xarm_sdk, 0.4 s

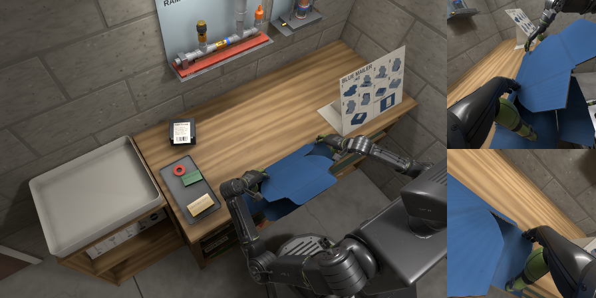R 435 -234 794, 3 -1 -100, 100 1 3, 96, tips 14 -14 122, 21 106 124, 4 109 124, -13 107 122, -28 102 103. L 435 143 828, -24 -29 -93, -47 87 -15, 96, tips 15 12 123, 21 -105 124, 4 -107 125, -13 -107 122, -28 -104 102. Base. Camera 98 550 1990, 43 -28 -86, -53 -85 0
right.set_servo_cartesian([434.7, -233.6, 794.0, 178.2, 0.7, 90.3])
right.set_gripper_position(850)
right.move_thumb(14.3, -14.0, 121.8)
right.move_index(21.2, 106.0, 124.1)
right.move_middle(3.5, 109.0, 124.5)
right.move_ring(-12.5, 106.9, 121.7)
right.move_little(-27.6, 102.1, 103.4)
left.set_servo_cartesian([435.2, 143.2, 828.0, -171.0, -20.0, -154.5])
left.set_gripper_position(850)
left.move_thumb(15.0, 12.3, 123.0)
left.move_index(20.8, -104.9, 123.9)
left.move_middle(4.4, -107.4, 125.0)
left.move_ring(-12.6, -106.9, 121.5)
left.move_little(-28.2, -104.4, 102.2)
base.move(0.0, 0.0, 0.0)

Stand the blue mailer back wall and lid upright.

right.set_servo_cartesian([430.3, -232.6, 776.8, 179.6, 0.5, 90.0])
right.set_gripper_position(804)
right.move_thumb(19.0, -8.6, 122.8)
right.move_index(21.1, 106.1, 124.4)
right.move_middle(3.7, 88.8, 126.7)
right.move_ring(-12.4, 106.9, 121.7)
right.move_little(-27.7, 103.7, 102.3)
left.set_servo_cartesian([425.6, 139.3, 800.8, -175.7, -19.7, -154.5])
left.set_gripper_position(801)
left.move_thumb(15.0, 12.0, 123.1)
left.move_index(20.9, -91.7, 127.3)
left.move_middle(3.4, -105.7, 125.6)
base.move(0.0, -0.2, 0.0)
